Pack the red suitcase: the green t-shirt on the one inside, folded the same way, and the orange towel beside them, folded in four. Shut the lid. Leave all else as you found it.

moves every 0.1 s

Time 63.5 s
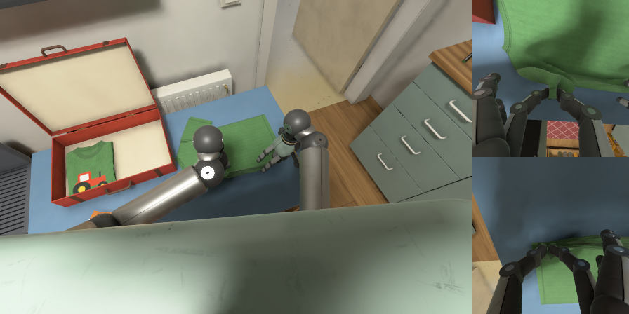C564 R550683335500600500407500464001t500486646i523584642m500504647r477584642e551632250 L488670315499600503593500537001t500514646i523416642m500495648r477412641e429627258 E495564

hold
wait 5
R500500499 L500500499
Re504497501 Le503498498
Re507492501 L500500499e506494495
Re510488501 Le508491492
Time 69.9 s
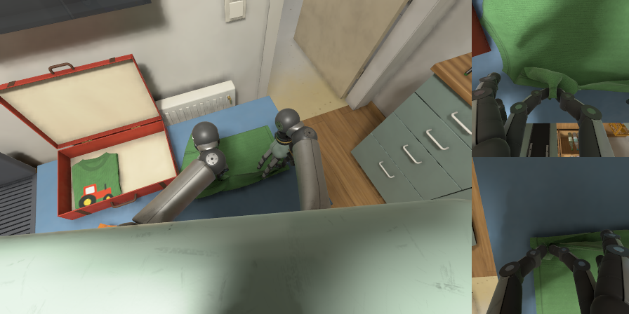C564 R551692333509597477407500464001t500486646i523584642m500504647r477584642e555631259 L485683318503599485597501524001t500514646i523416642m500495648r477412641e443630253 E495564

R496504508492500497500 L493508512493504498500
R497504507492500497500 L493509512493504498500
R498504506492500497500 L494510510493505499500
R498504506493499497500 L494511509494504499500
R498504505493500497500 L494511508494503499500
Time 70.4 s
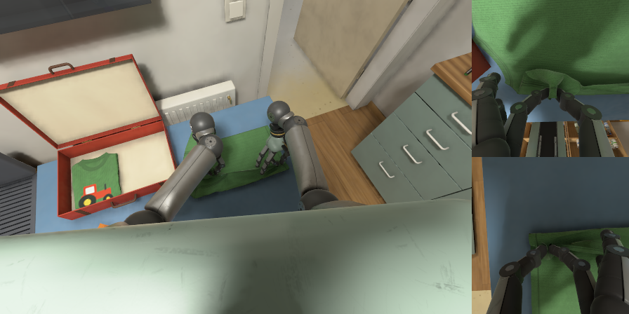C564 R549695337514592464407500463001t500486646i523584642m500504647r477584642e556627272 L482688323505596472599500517001t500514646i523416642m500495648r477412641e452628259 E495564

R499504503493500497500 L495511507494503499500
R499503503494500498500 L496510506495503499500
R499503502495500498500 L497510505495503499500
R499502502495500498500 L497509504495502500500
R500502501496500498500 L497507502496501500500
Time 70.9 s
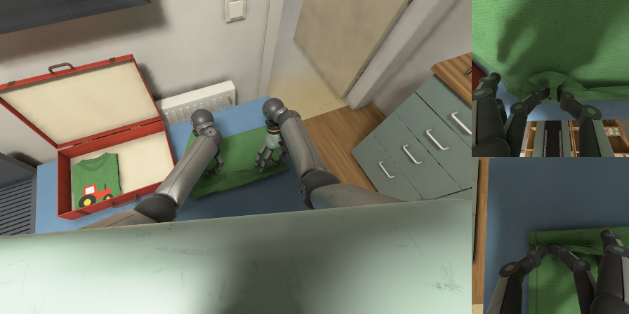C564 R549697339518586453407500464001t500486646i523584642m500504647r477584642e556622283 L480695326504592460599500512002t500514646i523416642m500495648r477412641e458624267 E495564

R500501500498500499500 L499504500
hold
hold
hold
hold
L499499500
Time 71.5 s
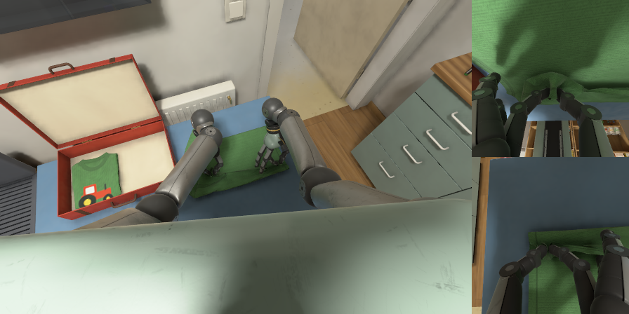C564 R549697339519586452407500464001t500486646i523584642m500504647r477584642e556621285 L480696327504591460599500512002t500514646i523416642m500495648r477412641e459623268 E495564

hold
hold
L499499499
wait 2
L499499499
hold
L499501499
R501500499 L499502500
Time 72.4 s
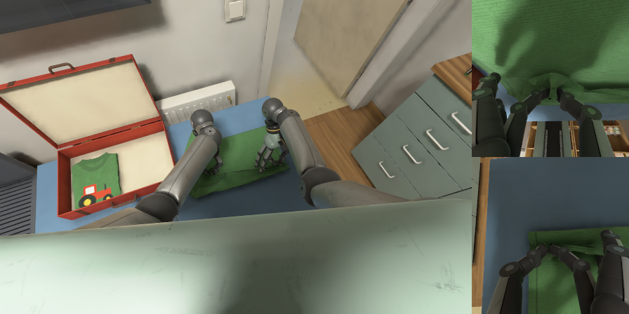C564 R549698339519586452407500464001t500486646i523584642m500504647r477584642e556621285 L479696327504591460599500512002t500514646i523416642m500495648r477412641e459623268 E495564

R501501500
R501501500 L500501500
hold
R500500499 L499499499500501500500
hold
